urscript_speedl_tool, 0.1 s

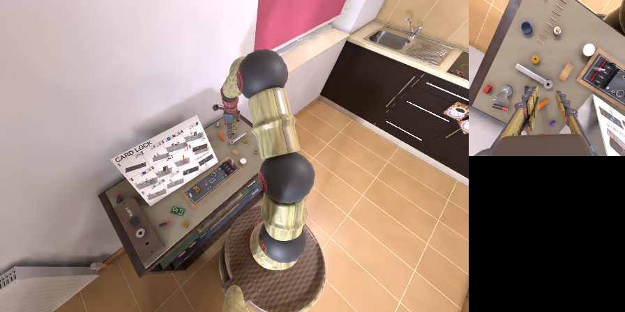R -18 786 662, 0 100 -1, -25 -1 -97, 38. Base. Camera 901, 0 84 54, 100 0 0

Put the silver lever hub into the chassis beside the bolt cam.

speedl(in_tool([-0.017, -0.231, -0.001, -0.01, 0.00, -0.09]), a=5)
rq_move(182)
set_base([0.000, 0.000, 0.00])
